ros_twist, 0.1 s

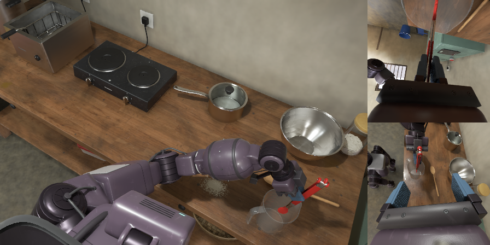R 597 -421 419, 18 81 -56, 93 4 36, 94. L 588 -247 245, 4 -66 -75, 100 6 0, 12. Camera 67 -118 1052, 55 30 -78, 52 -86 4

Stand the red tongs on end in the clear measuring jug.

right_twist: {linear: {x: 0.000, y: 0.000, z: 0.000}, angular: {x: 0.00, y: 0.00, z: 0.00}}
right_gripper: {position: 0.094}
left_twist: {linear: {x: 0.000, y: 0.002, z: -0.165}, angular: {x: 0.00, y: 0.00, z: 0.00}}
left_gripper: {position: 0.007}
